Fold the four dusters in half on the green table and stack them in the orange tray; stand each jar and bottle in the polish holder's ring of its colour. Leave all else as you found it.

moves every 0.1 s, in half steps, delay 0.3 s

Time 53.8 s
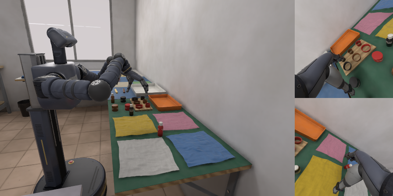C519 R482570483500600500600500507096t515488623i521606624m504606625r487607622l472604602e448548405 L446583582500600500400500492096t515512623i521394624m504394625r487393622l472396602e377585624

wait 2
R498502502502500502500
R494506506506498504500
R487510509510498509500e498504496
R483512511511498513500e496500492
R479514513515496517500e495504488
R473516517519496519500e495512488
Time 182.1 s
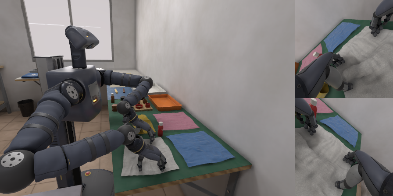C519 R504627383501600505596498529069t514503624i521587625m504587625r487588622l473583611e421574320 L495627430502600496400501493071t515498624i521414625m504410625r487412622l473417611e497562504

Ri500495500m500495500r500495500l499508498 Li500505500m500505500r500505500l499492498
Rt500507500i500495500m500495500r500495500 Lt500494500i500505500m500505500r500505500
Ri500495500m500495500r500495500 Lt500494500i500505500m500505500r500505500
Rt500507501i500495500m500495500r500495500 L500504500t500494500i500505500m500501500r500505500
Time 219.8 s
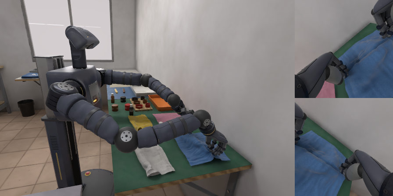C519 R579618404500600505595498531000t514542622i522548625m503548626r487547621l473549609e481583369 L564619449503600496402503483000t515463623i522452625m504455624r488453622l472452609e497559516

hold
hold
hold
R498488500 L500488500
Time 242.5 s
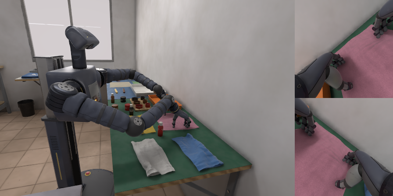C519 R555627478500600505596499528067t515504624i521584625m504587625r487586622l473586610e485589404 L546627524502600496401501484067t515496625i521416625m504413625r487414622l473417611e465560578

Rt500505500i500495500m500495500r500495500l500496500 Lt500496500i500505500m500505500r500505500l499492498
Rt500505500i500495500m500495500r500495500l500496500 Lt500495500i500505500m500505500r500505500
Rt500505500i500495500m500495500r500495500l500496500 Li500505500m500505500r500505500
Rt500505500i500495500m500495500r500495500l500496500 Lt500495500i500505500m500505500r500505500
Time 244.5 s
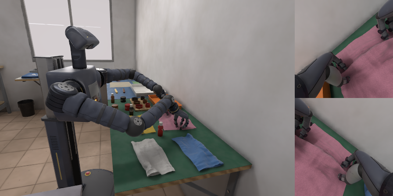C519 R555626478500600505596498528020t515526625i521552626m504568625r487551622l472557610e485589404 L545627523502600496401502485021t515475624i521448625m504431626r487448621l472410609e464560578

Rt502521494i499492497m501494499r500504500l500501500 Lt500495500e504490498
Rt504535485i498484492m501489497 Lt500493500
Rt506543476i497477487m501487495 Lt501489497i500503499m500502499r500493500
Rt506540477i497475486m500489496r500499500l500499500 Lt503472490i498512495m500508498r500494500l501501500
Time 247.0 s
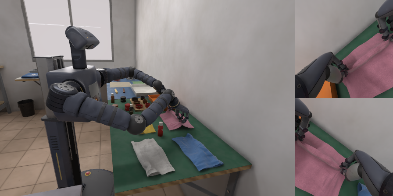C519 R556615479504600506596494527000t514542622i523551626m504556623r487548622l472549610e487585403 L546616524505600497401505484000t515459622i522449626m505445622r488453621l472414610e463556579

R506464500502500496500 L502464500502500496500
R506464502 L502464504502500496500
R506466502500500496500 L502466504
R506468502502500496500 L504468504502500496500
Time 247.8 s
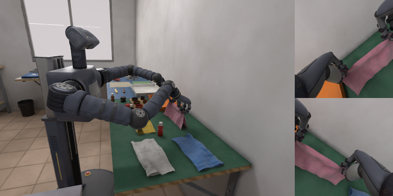C519 R559600479510599508595488527000t514542622i523551626m504555623r487547622l472549610e489578403 L548601524511599498402510484000t515459622i522449626m505445622r488453621l472414610e462552580

R520484505502500496500e506472500 L514482505502500496500
R522486503502500496500e504476502 L516484505502500496500
R520488503502500496500e504480504 L516488505502500496500
R516492501502500496500e504484502 L514490505502500496500
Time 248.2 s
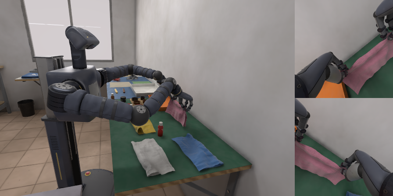C519 R563595480513599509595485527000t514542622i523551626m504555623r487547622l472549610e490573404 L551596525514599500402514485000t515459622i522448626m505445622r488453621l472414610e462551580

R510494501e502488500 L510494505
L504498502500500498500
L500500500
hold
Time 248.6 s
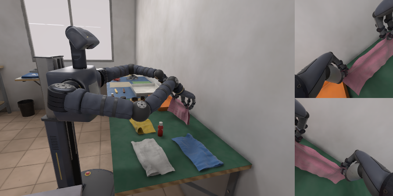C519 R565593481515598509595483528000t514542622i523551626m504555623r487547622l472549610e491569404 L553594526516599500403516485000t515459622i522448626m505445622r488453621l472414610e463550579

hold
hold
hold
hold
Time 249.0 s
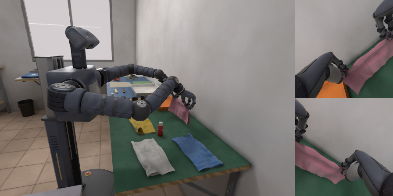C519 R565593481515598509595483527000t514542622i523551626m504555623r487547622l472549610e491569404 L553594526517599500403517485000t515459622i522448626m505445622r488453621l472414610e463550579

hold
hold
hold
hold
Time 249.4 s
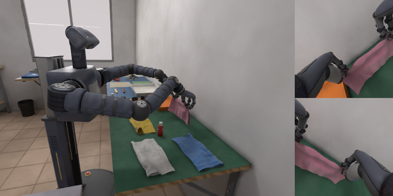C519 R565593481515598509595483527000t514542622i523551626m504555623r487547622l472549610e491569404 L553594526517599500403517485000t515459622i522448626m505445622r488453621l472414610e463550579

hold
hold
hold
hold
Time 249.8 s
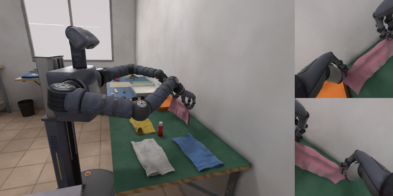C519 R565593481515598509595483527000t514542622i523551626m504555623r487547622l472549610e491569404 L553594526517599500403517485000t515459622i522448626m505445622r488453621l472414610e463550579

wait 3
R500508498 L498508502
R498516498500500498500e501500492 L496516502500502500500
R496520498e501498488 L492522503
R494522498e501500490 L490522503502502498500
R490522499500500498500 L490522501
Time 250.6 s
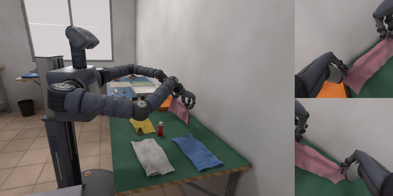C519 R565594481515598510595483527000t514542622i523551626m504555623r487547622l472549610e491569404 L553595526517599500403517485000t515459622i522448626m505445622r488453621l472414610e463551579

R488520497 L488522501
R486520495500502498500 L484520499500502498500e492500505
R482520493 L480518497
R477518491500500498500 L476516496502500498500
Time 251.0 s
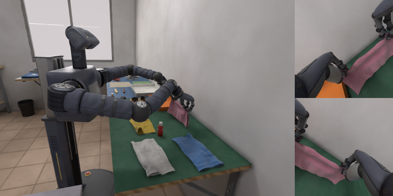C519 R563599482517598509594481528000t514542622i523551626m504555623r487547622l472549610e491571401 L551600526518598501403518486000t515459622i522448626m505445622r488453621l472414610e461552580

R475518490 L472518494
R473518488 L471518492
R471518488500500500500 L471518492500500500500
R471520490 L472520494
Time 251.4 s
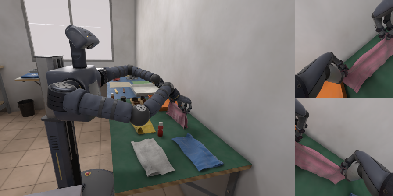C519 R559603480519598510594480527000t514542622i523551626m504555623r487547622l472549610e490574397 L546603525520598501403520487000t515459622i522448626m505445622r488453621l472414610e459553582

R473522490 L472522494
R475522490500500500500 L472524494500500500500
R475524490 L472524494
R475526490 L474524494
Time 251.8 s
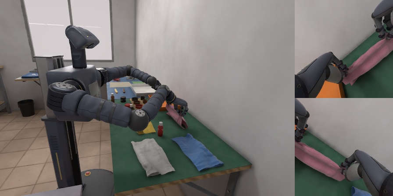C519 R553606479519598510594479527000t514542622i523551626m504555623r487547622l472549610e489578393 L541606523520598501403520487000t515459622i522448626m505445622r488453621l472414610e457555583

R475524490 L476524494
R475526492 L476524494
R477526491 L476524496
R479524491 L476526496
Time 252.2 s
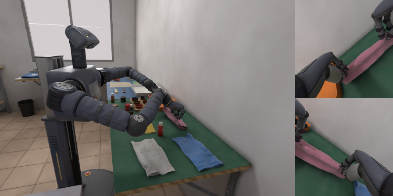C519 R548611477519598510594479527000t514542622i523551626m504555623r487547622l472549610e487582390 L535611522520598501403520487000t515459622i522448626m505445622r488453621l472414610e455557584

R479524491e495510486 L478526495500500502500
R481524491500500502500e497508486 L480524495e498502500
R483524491 L482522495500500502500
R484522493498500502500 L484522495
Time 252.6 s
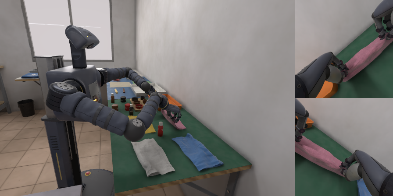C519 R543616476519598510594479527000t514542622i523551626m504555623r487547622l472549610e485585387 L530616520520598501403520487000t515459622i522448626m505445622r488453621l472414610e454559584

R484522493498500504500 L482522497498500504500
R486522495 L484522499
R490520495498500502500 L488520499
R492516495498500504500 L490518497500500504500
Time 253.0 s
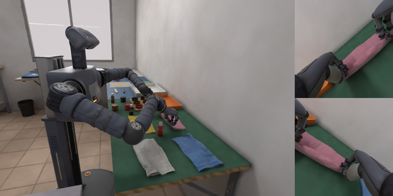C519 R539621475518598510594480527000t514542622i523551626m504555623r487547622l472549610e484587385 L527621519519598501403519487000t515459622i522448626m505445622r488453621l472414610e454560584

R494514494498500506500 L492514499500500506500
R496510496 L494510500
hold
hold
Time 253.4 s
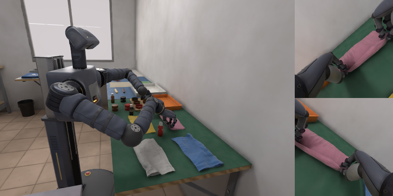C519 R537624474515598509595483528000t514542622i523552626m504555623r487547622l472549610e484589385 L524624518516599500402516486000t515459622i522448626m505445622r488453621l472414610e454561584

hold
Rt506533481i495474487m501495498r500501500 Lt506466481i496526487m500504499r500499500l500502500
Rt504519492i497486494m500498500r500505500l499505500 Lt503480491i497513493m500501500r500495500l499510501
Rt502501500i498501498m500501502r500508500l500508500 Lt501498500i499497499m499498502r500492501l499517501
Rt501494502i499508500m500502502r500508500l500509500 Lt501506502i500494499m499497502r500492500l500521499
Rt502492503i499508500m500502502r500507500 Lt502508503m499498503r500493500
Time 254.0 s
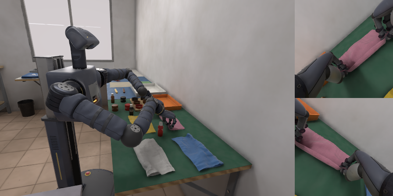C519 R536625474514599509595484528000t514542622i522552626m504555623r487548622l472550610e484589385 L524625518516599500402516486000t514458622i521447626m505445623r488451621l472417610e454561584

Rt502492502i500505499l501504500 Lt501507502m500498502l501509498
Rt501493501i500504499m500504500r500506500l501505500 Lt500506500i500494499m500495501r500494500l501500499
Rt500497500i500502500 Lt500503500i500497500m500497500r500496500
Lm500498499
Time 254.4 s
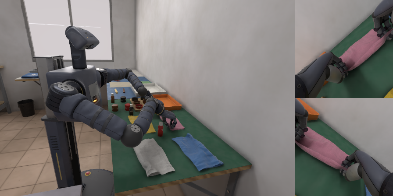C519 R536625474514599509595484528008t515536625i521560626m504558626r487557621l472559610e483589385 L524625519515599500402515486008t515465625i521442625m504442626r488442622l472438609e454561584

hold
Rt500497500i500502500m500503500r500503500l500504500 Lt500503500i500497501m500497500r500497500l500497500
Li500497500m500497500
hold
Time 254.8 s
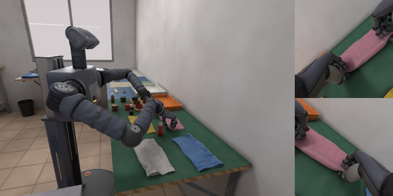C519 R536625474514599509595484528014t515533625i521562626m504561625r487562622l473563610e483589385 L524625519515599500402515486014t515468625i521439625m504439625r488438622l473436609e454561584

hold
Rt500497500i500503500m500503500r501503500l500503500 Lt500503500i500497500m500497500r500497500l500497500
R498498498
hold
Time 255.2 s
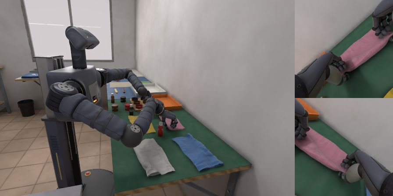C519 R536625474514599509595484528019t515530625i521564626m504564625r487565622l473567610e483589385 L524625519515599500402515486020t515470625i521436625m504436625r488436622l473433609e454561584

Rr500501500
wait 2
Rt500497500i500503500m500503500r500503500l500503500 L498498498t500503500i500497500m500497500r500497500l500497500
hold
Rr500502500
L500500500
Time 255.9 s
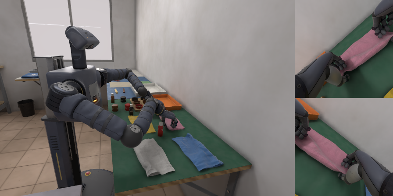C519 R536625473514599509595484528025t515527625i521567626m504567625r488567622l473569610e483589384 L524625519515599500402515486025t515473625i521434625m504434625r488433622l473431609e454561584

R500498500t500497500i500503500m500503500r500502500l500502500 L500498500t500503500i500497500m500497500r500497500l500497500
R498494500 L500494500
R498486500t500495500i500505500m500505500r500505500l500505500 L498486500498500500500t500505500i500495500m500495500r500495500l500495500
R498480500m500503500 L498480500498500502500r500497500l500497500
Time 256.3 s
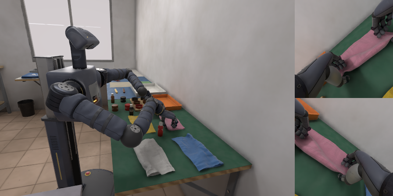C519 R536625473514599509595484528031t515524625i521570626m504570625r488570622l473572610e483589384 L523625518515599500402515486031t515476625i521431625m504430625r487430622l472428609e454561584

R498476500500500502500t500496500i500504500m500504500r500504500l500504499 L498476500t500504500i500496500m500496500r500496500l500496500
R498472500 L498472500r500498500l500498500
R500470498498500502500r500502500l500502500 L500470500500500502500i500498500
R500468498l500501500 L500468498
